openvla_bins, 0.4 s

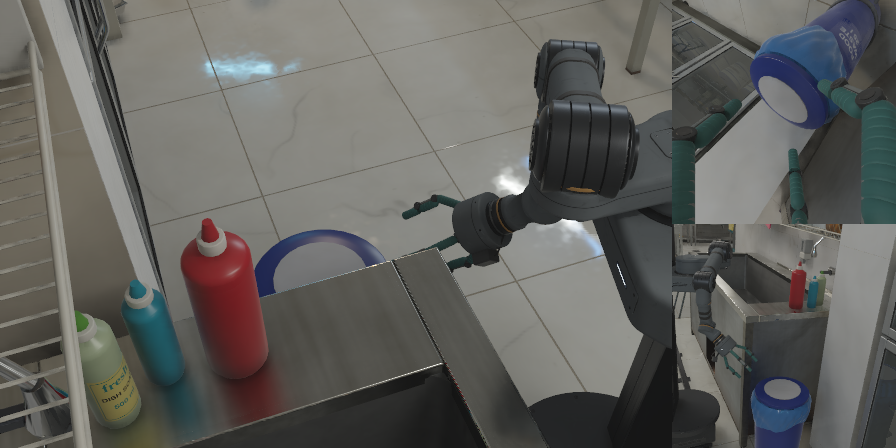R 140 49 1532, -69 29 66, 67 59 45, 121. Base. Camera 1845, -5 -68 -73

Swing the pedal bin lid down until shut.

147 111 105 128 128 129 254 128 128 128
